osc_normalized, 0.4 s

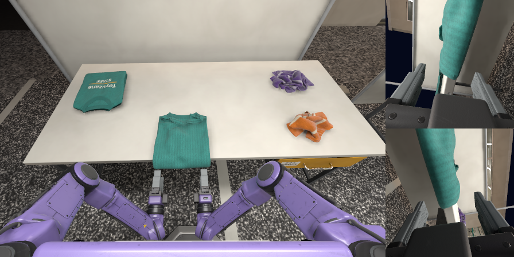R 390 -48 781, 100 2 0, 0 0 100, 80. L 385 151 781, 100 2 1, 1 0 -100, 79. Base. Head 0 54. Camera 123 0 1522, 58 0 -81, 0 -100 0

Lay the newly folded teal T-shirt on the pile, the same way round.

[0.196, 0.006, -0.011, 0.000, 0.000, 0.000, -0.70, 0.194, 0.004, -0.010, 0.000, 0.000, 0.000, -0.68, 0.000, 0.000, 0.000, 0.000, 0.000]
